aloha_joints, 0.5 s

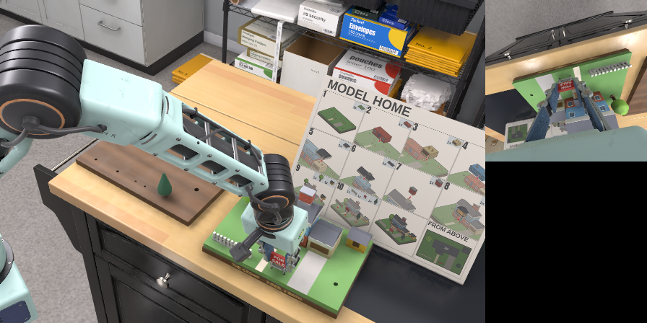R joints 59 36 32 104 -5 34 -54, 515 -241 74, 29 12 -95, -40 91 -1, 35. Torso joints 420. Base. Camera 53 -676 865, 47 58 -66, 81 -59 6
[1.024, 0.628, 0.554, 1.813, -0.083, 0.594, -0.941, 0.25, 0.420, 0.000, 0.000, 0.000]

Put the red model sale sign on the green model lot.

[1.016, 0.647, 0.544, 1.817, -0.091, 0.571, -0.940, 0.18, 0.420, 0.000, 0.000, 0.000]
